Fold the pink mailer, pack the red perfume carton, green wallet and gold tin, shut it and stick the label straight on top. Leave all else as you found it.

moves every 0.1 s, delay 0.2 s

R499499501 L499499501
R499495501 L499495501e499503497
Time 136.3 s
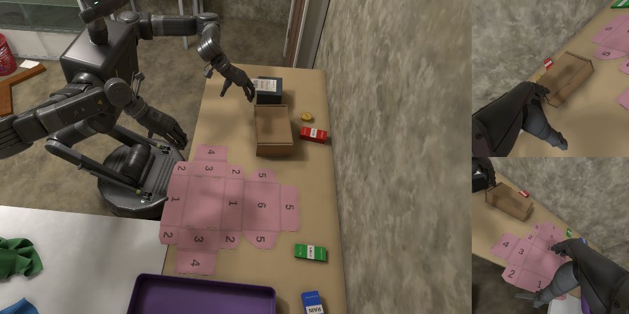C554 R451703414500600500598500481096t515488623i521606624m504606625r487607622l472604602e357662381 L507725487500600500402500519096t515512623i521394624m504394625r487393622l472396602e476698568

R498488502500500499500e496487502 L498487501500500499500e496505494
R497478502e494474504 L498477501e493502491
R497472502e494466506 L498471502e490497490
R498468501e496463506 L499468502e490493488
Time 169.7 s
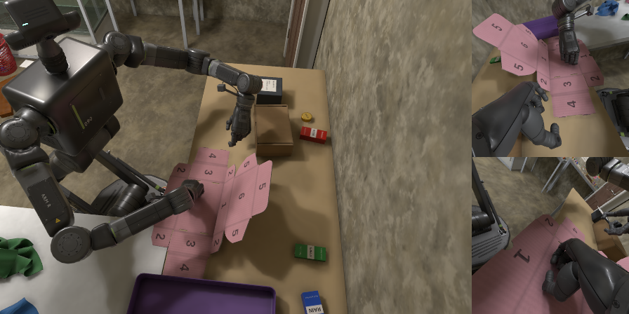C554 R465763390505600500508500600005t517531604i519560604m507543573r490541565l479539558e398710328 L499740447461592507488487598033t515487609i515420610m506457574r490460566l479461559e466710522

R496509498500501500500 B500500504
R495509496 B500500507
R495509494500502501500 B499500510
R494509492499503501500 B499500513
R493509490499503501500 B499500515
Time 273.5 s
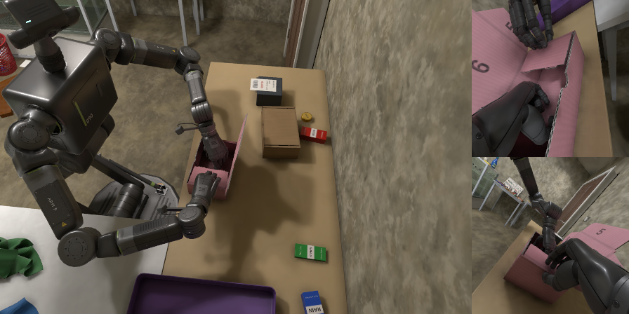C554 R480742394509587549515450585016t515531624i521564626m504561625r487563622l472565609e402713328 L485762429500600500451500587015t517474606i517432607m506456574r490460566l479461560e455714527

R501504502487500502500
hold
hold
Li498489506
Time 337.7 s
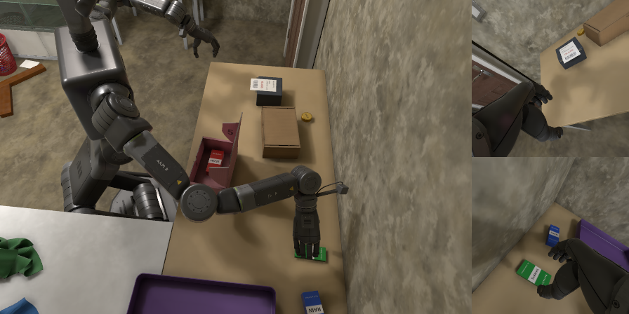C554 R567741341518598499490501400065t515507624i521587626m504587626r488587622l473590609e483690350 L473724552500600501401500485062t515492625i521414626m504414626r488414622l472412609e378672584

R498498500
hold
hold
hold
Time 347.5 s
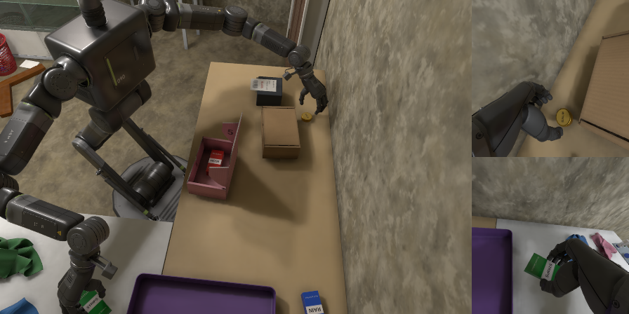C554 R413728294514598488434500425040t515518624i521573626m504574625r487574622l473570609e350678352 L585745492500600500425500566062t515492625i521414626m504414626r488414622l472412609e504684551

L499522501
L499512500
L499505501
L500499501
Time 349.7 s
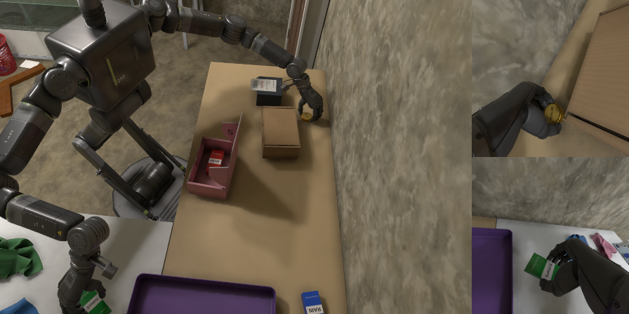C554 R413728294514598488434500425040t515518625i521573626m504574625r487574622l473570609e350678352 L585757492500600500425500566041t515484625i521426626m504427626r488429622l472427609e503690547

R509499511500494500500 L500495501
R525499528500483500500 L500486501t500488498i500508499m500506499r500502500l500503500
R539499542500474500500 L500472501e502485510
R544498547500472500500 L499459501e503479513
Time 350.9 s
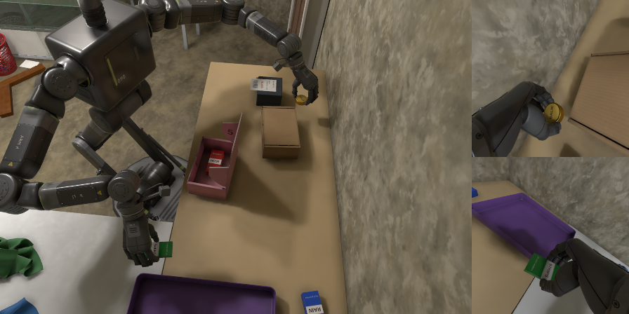C554 R450728334518598502512500401040t515518625i521573626m504574625r487574622l473570609e358686352 L571730490501600500422500563040t515482624i521426626m503427626r488434622l472432609e501677562

R521501559500469500500 L434497488500495501500
R515501561501469500500 L435497488500495501500
R512501563501469500500 L435496488500495501500
R510501563501469500500 L435496489500495501500e498499503
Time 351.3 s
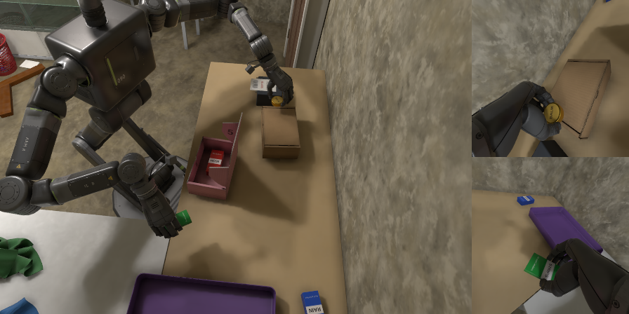C554 R461728356516598509552500415040t515518625i521573626m504574625r487574622l473570609e363689352 L545729486501600500418501557040t515482624i521426626m503427626r488434622l472432609e495675572

R509501564500469500500 L449497491500496501500
R510501564500469499500e519510503 L473498495
R508501551501475499500
R505500526501487500500 L500500500
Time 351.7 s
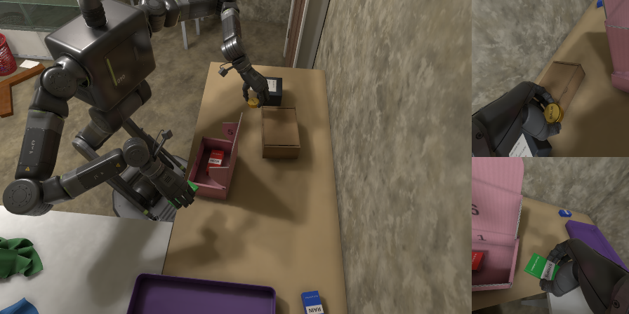C554 R465729382510598515583500444040t515518625i521573626m504574625r487574622l473570609e368693353 L523727482501600500414501551040t515482624i521426626m503427626r488434622l472432609e494675574

hold
R499499499500500500500
hold
hold
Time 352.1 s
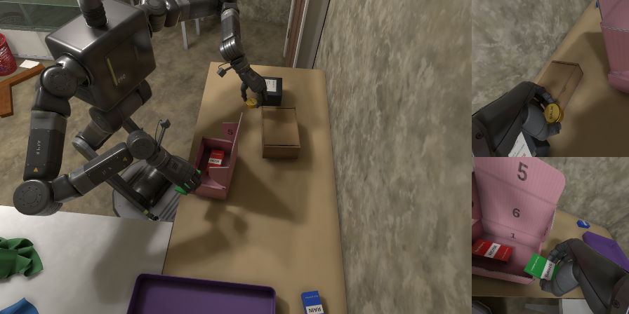C554 R467729392508598517591500459040t515518625i521573626m504574625r487574622l473570609e372695354 L523727482500600500414500551040t515482624i521426626m503427626r488434622l472432609e494675574

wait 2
L500500499
R499500499
hold
L499499500
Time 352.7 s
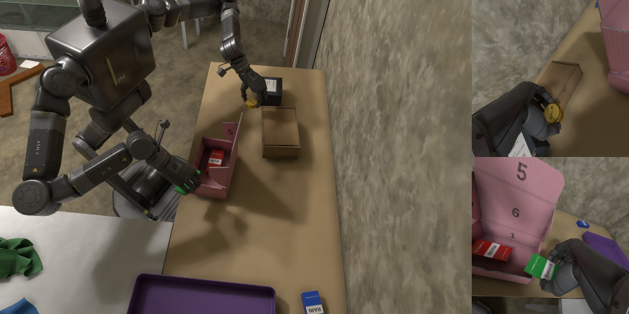C554 R467729392508598517591500459040t515518625i521573626m504574625r487574622l473570609e372695354 L523727482500600500414500551040t515482624i521426626m503427626r488434622l472432609e494675574

hold
hold
B498492506
B494479516
R498499498 B490463527
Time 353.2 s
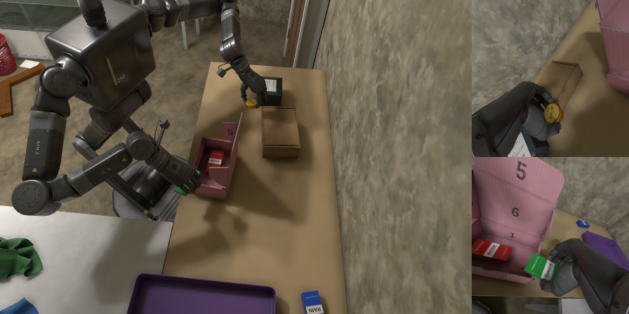C554 R466729391508598517591500459040t515518625i521573626m504574625r487574622l473570609e372695354 L523728482500600500414500551040t515482624i521426626m503427626r488434622l472432609e494676574

Lm501506498 B487451536
B485444541
B485442543
B486444542
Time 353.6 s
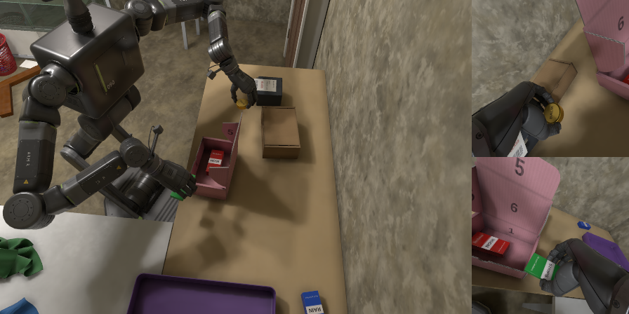C554 R462729385507598518594500467040t515518625i521573626m504574625r487574622l473570609e370694343 L510728480500600500410500544040t515482624i521426626m504427626r488434622l472432609e479676570

B488450537
B490463528
B494477517
hold
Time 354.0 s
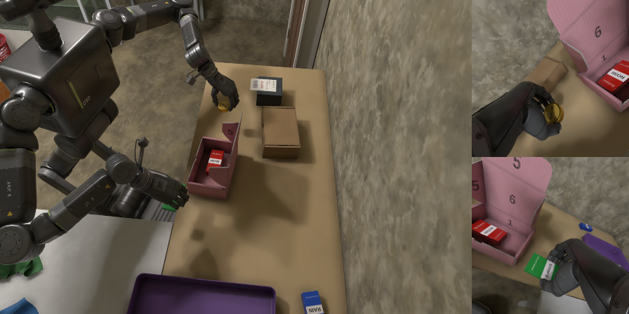C554 R456729376505598519597500478040t515518625i521573626m504574625r487574622l473570609e372695323 L494727475500600500406500534040t515482624i521427626m504427626r488434622l472432609e451676562

hold
hold
hold
hold
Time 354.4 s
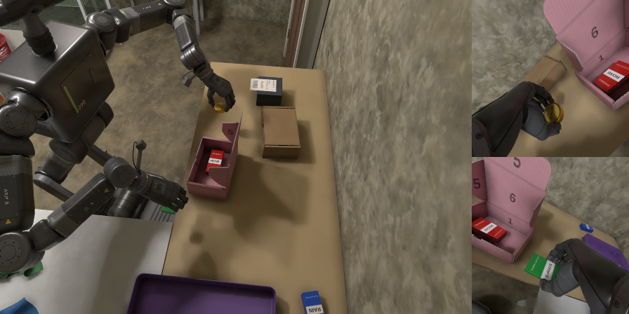C554 R456729375504598519598500480040t515518625i521573626m504574625r487574622l473570609e373695318 L491727475500600500405500532040t515482624i521427626m504427626r488434622l472432609e444675559

hold
hold
hold
hold
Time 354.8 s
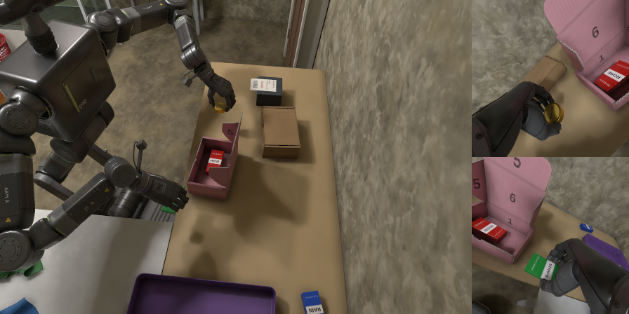C554 R456729375504598519598500480040t515518625i521573626m504574625r487574622l473570609e372695318 L492727475500600500405500532040t515482624i521427626m504427626r488434622l472432609e444676559

R504500522
R507501543
R509501558500499500500
R509501557
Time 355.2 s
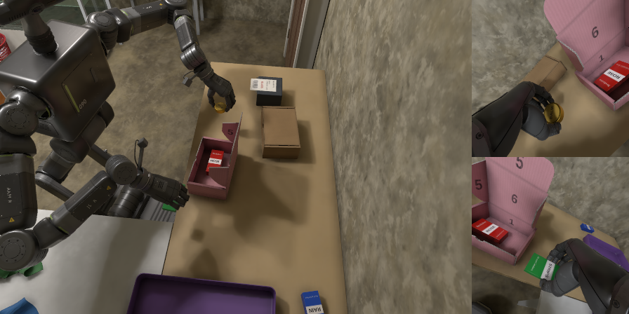C554 R457730380504598519598500480040t515518625i521573626m504574625r487574622l473570609e374696319 L492727475500600500405500532040t515482624i521427626m504427626r488434622l472432609e444676559

R510501557
R511500555e545515540
R515500554500499500500
R518500552
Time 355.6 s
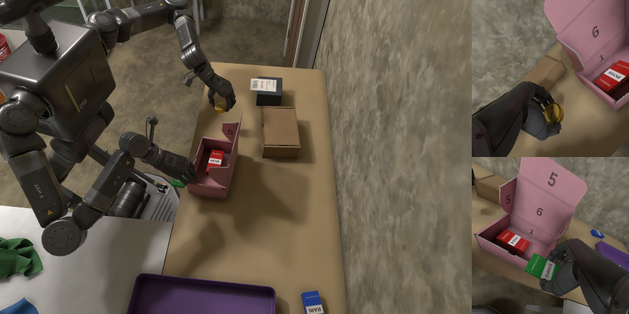C554 R462730402504598519598500480040t515518625i521573626m504574625r487574622l473570609e392707332 L492728475500600500405500532040t515482624i521427626m504427626r488434622l472432609e444676559

R521501552
R523501547
R530503532e525497532
R536505514e517493519
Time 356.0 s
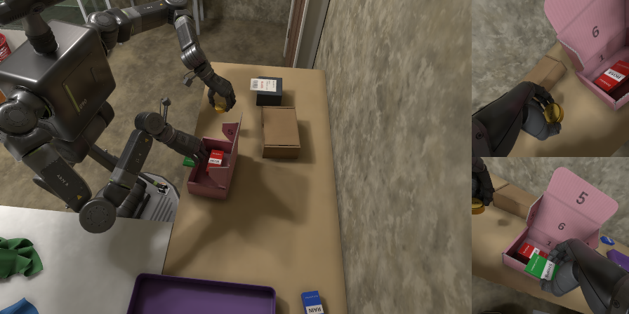C554 R468731421503598518598500481040t515518625i521573626m504574625r487574622l473570609e408711349 L492728475500600500405500532040t515482624i521427626m504427626r488434622l472432609e444676559

R536514500e509496510
R530523496e502502506
R519533495e495508503
R509537497e491512503
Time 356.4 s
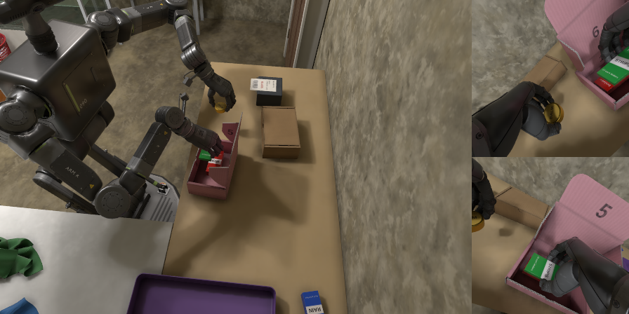C554 R483735429503598518598501481040t515518625i521573626m504574625r487574622l473570609e417709360 L492728475500600500405500532040t515482624i521427626m504427626r488434622l472432609e444676559

R502531498e491512502
R499522498e493508501
R499509499
hold
